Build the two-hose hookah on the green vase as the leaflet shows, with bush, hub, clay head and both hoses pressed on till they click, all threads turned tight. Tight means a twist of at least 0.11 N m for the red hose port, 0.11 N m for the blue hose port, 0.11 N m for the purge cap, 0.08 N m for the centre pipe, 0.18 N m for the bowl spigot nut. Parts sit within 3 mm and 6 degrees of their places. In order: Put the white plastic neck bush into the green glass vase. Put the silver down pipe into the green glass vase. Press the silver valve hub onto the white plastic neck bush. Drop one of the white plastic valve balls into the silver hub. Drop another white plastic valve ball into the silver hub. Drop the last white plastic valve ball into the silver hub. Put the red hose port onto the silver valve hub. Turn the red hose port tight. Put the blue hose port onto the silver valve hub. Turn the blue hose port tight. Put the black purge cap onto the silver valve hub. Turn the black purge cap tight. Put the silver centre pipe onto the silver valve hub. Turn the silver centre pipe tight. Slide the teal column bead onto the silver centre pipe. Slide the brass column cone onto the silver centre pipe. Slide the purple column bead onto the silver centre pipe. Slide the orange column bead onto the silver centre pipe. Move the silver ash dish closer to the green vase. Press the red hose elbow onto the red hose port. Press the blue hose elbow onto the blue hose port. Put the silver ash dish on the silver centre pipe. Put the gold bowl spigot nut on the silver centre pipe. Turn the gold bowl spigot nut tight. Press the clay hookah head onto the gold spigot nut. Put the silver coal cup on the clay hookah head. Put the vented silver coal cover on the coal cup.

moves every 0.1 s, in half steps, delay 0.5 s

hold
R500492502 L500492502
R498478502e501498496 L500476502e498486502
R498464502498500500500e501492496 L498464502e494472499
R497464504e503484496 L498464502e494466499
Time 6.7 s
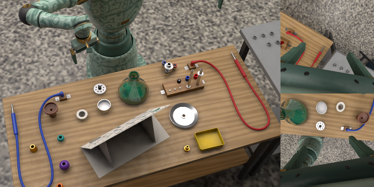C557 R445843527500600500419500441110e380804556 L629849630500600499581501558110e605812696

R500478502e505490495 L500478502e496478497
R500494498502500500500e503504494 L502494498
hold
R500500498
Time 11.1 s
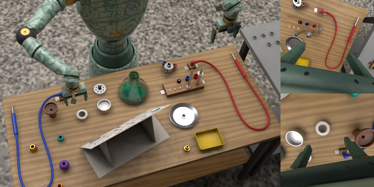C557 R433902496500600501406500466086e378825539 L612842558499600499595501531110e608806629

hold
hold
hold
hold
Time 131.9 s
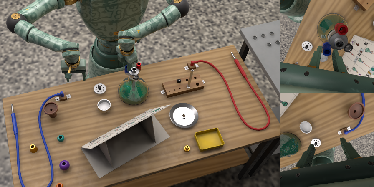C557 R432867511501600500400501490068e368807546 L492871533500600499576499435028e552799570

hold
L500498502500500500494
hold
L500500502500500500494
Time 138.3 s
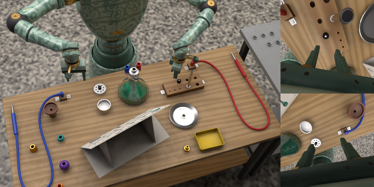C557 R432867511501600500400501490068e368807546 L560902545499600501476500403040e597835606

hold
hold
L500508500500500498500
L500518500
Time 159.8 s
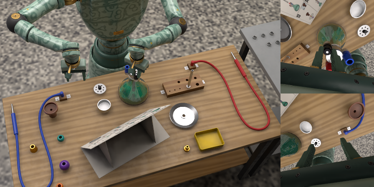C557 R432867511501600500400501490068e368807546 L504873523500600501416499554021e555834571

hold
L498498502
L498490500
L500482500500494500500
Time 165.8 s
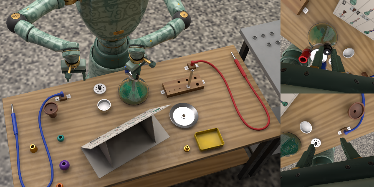C557 R432867511501600500400501490068e368807546 L503873523499600500420499440021e558825571

L498500500500612500500
L498500500500610500500
L498500502500600500500
L498500502502584500500e484526504
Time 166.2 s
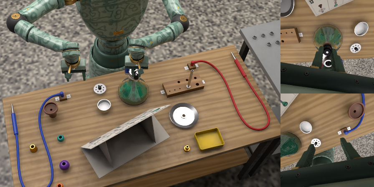C557 R432867511501600500400501490068e368807546 L504873523499600501403499523021e557831571

L498500502502550500500
hold
hold
hold
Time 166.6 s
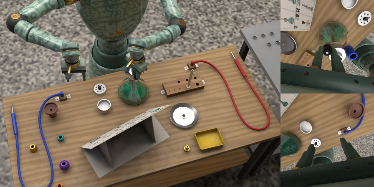C557 R432867511501600500400501490068e368807546 L503873523500600500450500587021e554837572

hold
L500500502500500500510
L500500502500500500507
hold
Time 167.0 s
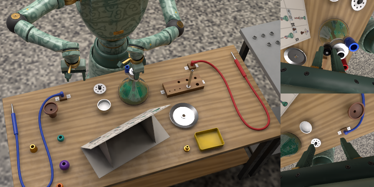C557 R432867511501600500400501490068e368807546 L503873523500600501470499595020e552839572

hold
L498492504
L500478504500498500500
L517466506500480500500
L544460513500450500500
L579470519500424502507
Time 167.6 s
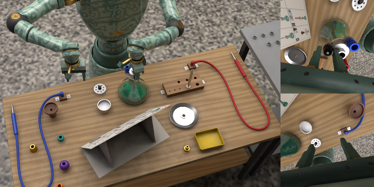C557 R432867511501600500400501490068e368807546 L503873522500600501470500595030e552839572

L606484524500410502500
L622498526500404500500
L626506527500404500500
L624510529500406500500e587492566
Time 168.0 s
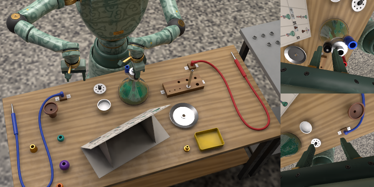C557 R432867511501600500400501490068e368807546 L506868523500600500459500591027e558833572

L624514529500410500500e575496570
L626518529500408500500e567496571
L622520530500406500500
L612526527502410498500
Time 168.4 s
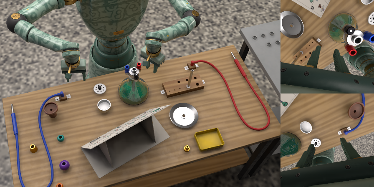C557 R432867511501600500400501490068e368807546 L530866528500600500411500545034e580827583

L595528521502418498500
L568530516500436498500
L537526510500458500500
L515516504500478500500
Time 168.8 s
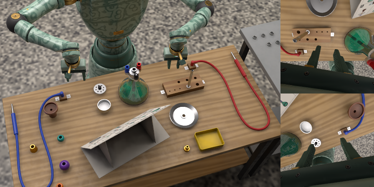C557 R432867511501600500400501490068e368807546 L557870535499600499403499475034e595826599

L504506502500492498500
hold
hold
L498508500
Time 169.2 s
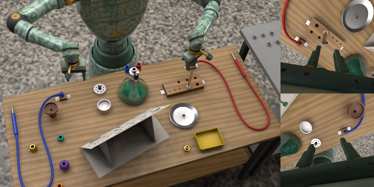C557 R432867511501600500400501490068e368807546 L576876539500600500432500427034e600827607

L498520500
L500532500
L500538500498500502500
L500534500
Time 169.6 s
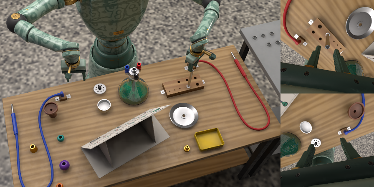C557 R432867511501600500400501490068e368807546 L577878539500600500437500423034e600827607

L500526500
L500516502500502500500
L500508502
hold
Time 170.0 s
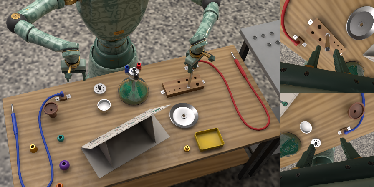C557 R432867511501600500400501490068e368807546 L577883539500600500437500423034e600831608

L500500500500500500492
hold
hold
hold
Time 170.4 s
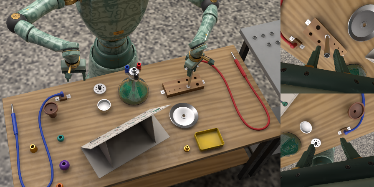C557 R432867511501600500400501490068e368807546 L577888539499600500436499423034e599833608

hold
hold
L500500502500500500492
hold
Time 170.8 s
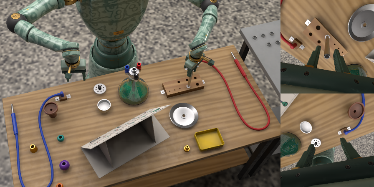C557 R432867511501600500400501490068e368807546 L577889538499600500436499423034e599833608

L498500500500500500492
L498498500
L500498500500500500495
hold
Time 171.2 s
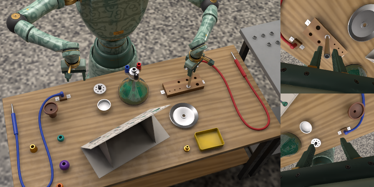C557 R432867511501600500400501490068e368807546 L577889538499600500436499423018e599833608

L500496502498500500494
L498488502
L500474502
L500454500500498500500
L498434500500496500500
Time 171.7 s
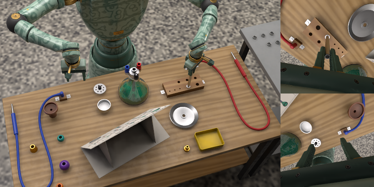C557 R432867511501600500400501490068e368807546 L577889538499600500436499423013e599833608

L498410500502494500500
L500392500500490500500
L494382497500486500500
L485380496500480500500
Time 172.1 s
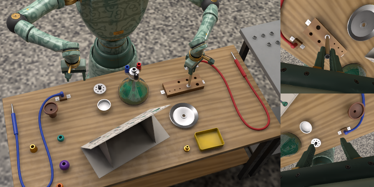C557 R432867511501600500400501490068e368807546 L577885539499600499436499423013e600830608

L473382489500468500500
L455390481500454500500
L432408472500438500500
L413428464500422500500
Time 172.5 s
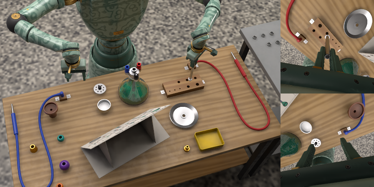C557 R432867511501600500400501490068e368807546 L577864538499600499441499419013e600818606

L401456462500414500500
L393476461498408500500
L387486465498404498500
L386488475498406500500
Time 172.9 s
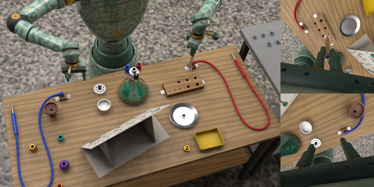C557 R432867511500600500400500490068e368807546 L569840535499600499467499406013e594800599

L386488488498404500500
L387488501498404500500
L385488518498404502500
L389490529498408502500
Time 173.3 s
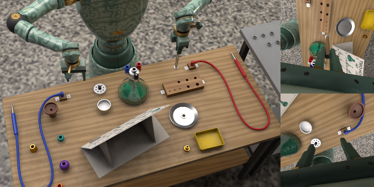C557 R432867511500600500400500490068e368807546 L546831526500600500533500406013e579787588

L403504534498418502500e449474494
L423520529498432502500e468498488
L454528520500458502500e484510488
L481526508500482502500
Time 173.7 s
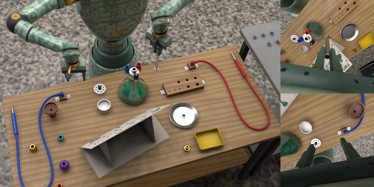C557 R432867511500600500400500490068e368807546 L521829525501600500588499453013e561775583

L494512503500494502500
L500502502
hold
hold
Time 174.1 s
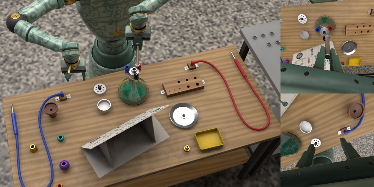C557 R432867511501600500400501490068e368807546 L501831531500600500600500508013e553772582

hold
L500498502
L500498504
hold
